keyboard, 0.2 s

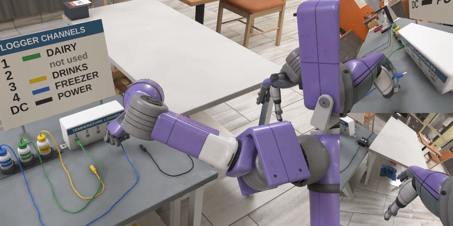R 322 654 927, 3 99 -12, -29 12 95, 96, tips 15 -12 123, 21 106 124, 4 106 125, -13 107 122. L -172 816 945, -7 99 11, 83 0 55, 0, tips 17 -36 105, 19 -56 107, 6 -44 64, -10 -42 57. Base. Camera 844, 1 59 81, 100 -1 0

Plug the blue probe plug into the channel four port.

L> a13 f1 w19 middle 0 -1 -1
